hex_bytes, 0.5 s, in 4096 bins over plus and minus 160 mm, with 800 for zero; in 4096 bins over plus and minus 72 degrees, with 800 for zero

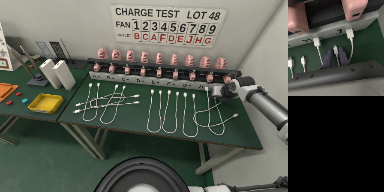R 402 543 472, 8 87 49, 99 0 -16, 21. Base. Camera 1339, 0 75 66, 100 0 0

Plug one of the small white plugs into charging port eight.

800800800800800800FFF800800800
